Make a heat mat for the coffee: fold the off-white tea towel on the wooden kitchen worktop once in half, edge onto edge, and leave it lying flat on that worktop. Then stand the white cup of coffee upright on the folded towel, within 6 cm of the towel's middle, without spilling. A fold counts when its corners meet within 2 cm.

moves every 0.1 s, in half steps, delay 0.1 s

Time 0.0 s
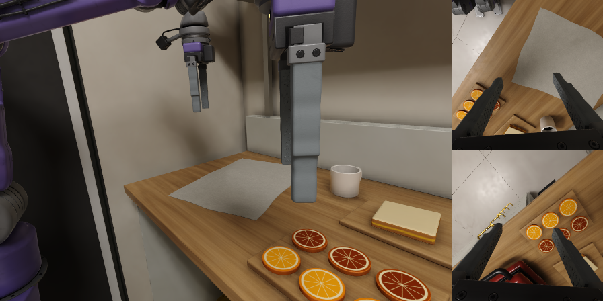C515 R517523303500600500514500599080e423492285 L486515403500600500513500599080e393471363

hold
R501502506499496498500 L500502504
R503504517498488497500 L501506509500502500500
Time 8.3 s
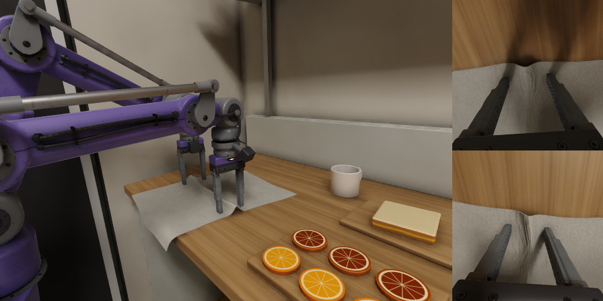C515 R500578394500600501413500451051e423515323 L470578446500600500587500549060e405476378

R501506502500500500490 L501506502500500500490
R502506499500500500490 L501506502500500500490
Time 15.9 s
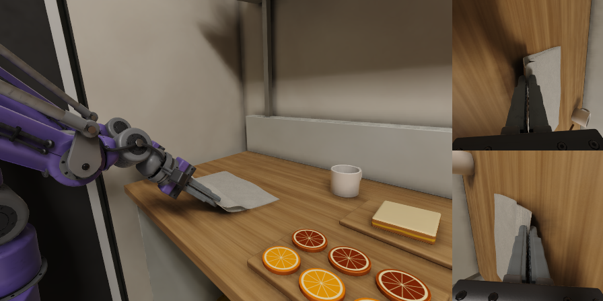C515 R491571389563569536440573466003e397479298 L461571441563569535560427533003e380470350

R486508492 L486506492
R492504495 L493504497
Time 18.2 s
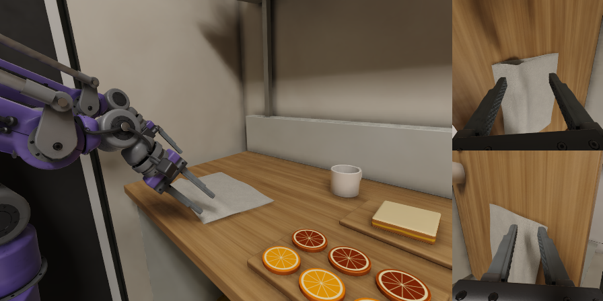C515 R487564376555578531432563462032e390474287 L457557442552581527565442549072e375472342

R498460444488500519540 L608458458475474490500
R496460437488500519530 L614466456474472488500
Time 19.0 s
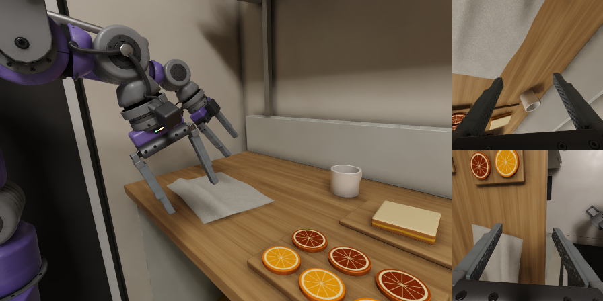C515 R484547347529594516418533454080e383471278 L508543422555581517526463589080e386470360

R493478422494500506500 L624484453473470486500
R493484422 L623484451470470486500
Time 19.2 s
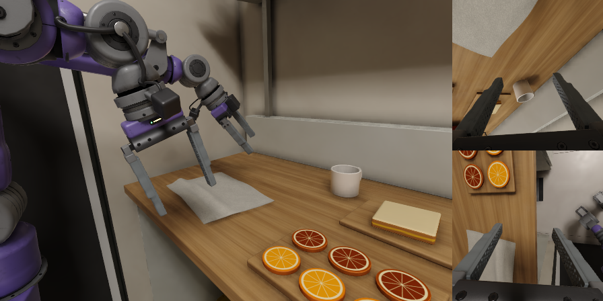C515 R484544339524596514416528453080e381471276 L521541417557581515514472595080e393471363

R494486419498500501500 L621486452471470488500
R496486418 L612494460476472489500
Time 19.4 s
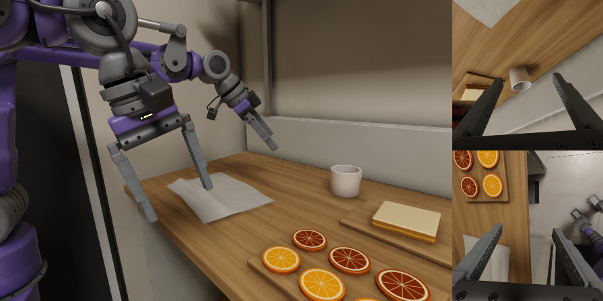C515 R483542330523596513416526453080e377470274 L535540411559579513502482598080e402473366

R497486419 L601508469479478489500
R496488418 L585530482486486492500
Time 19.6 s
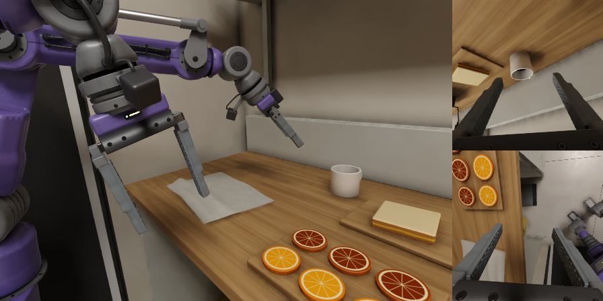C515 R482540321523597513416526453080e373469272 L548539407561578513490492599080e411477368

R495488421 L568546492491492494500
R496488429 L549552500495496496500
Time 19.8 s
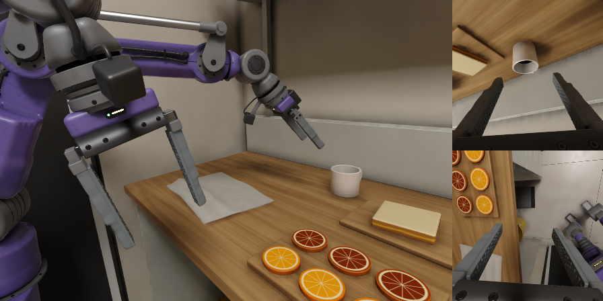C515 R482539312523597513416526453080e369469271 L558542404562577512484498599080e419481370

R495490439 L535552504
R496494455 L524540504500500500500
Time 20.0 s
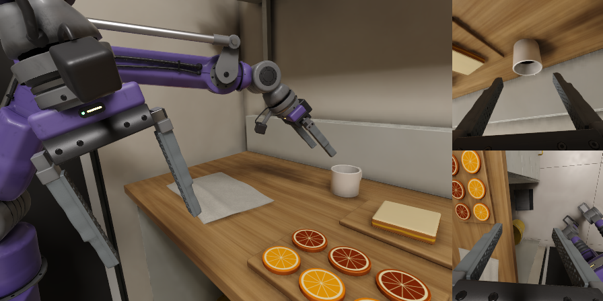C515 R481537304523597513416526453080e366469271 L564548404563577511482500598080e424484371

R497496473 L514526503
R500498488 L506512501
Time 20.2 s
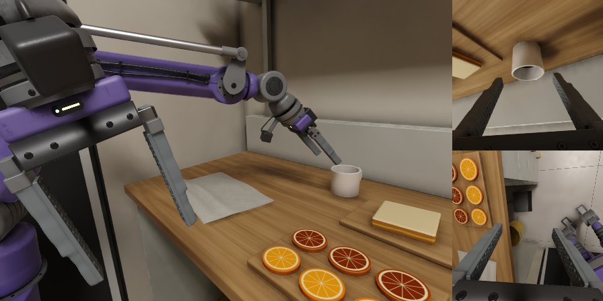C515 R481536298523597513416526453080e365469271 L567552405563577511482500598080e428487372

R501500497
hold
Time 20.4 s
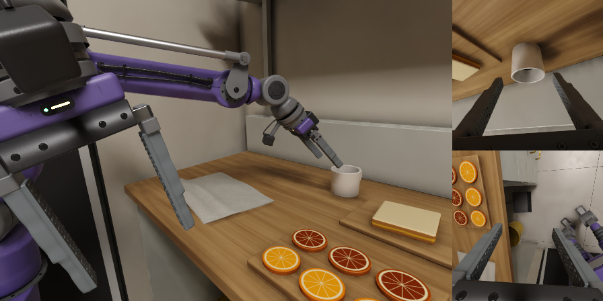C515 R481536297523597513416526453080e364469271 L567554405563577511482500598080e429488372

R500500500
L503502501
L515518502
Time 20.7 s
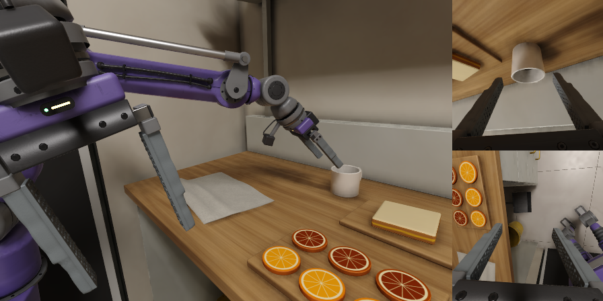C515 R481536297523597512416526453080e364469271 L567554405563577511482500598080e429487372

L531536504
L539548506
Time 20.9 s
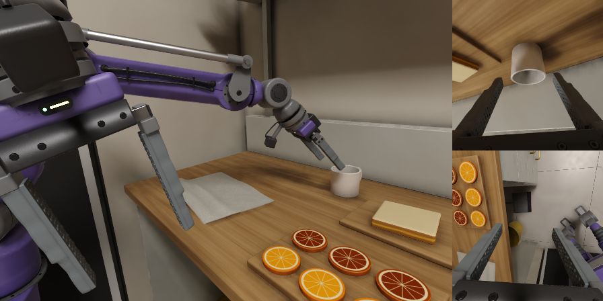C515 R481536297523597512416526453080e364469271 L570556405563577511482500598080e430489372

L540550508
L538544507
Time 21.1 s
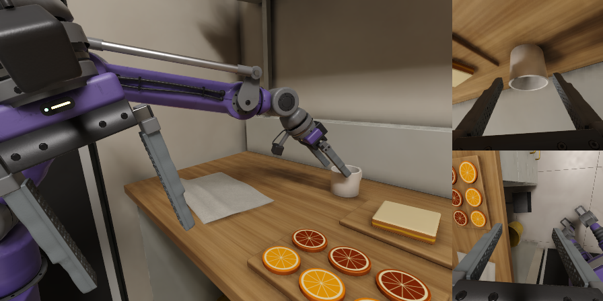C515 R481536297523597512416526453080e364469271 L574562406563577511482500598080e434493373

L532538506
L524530504
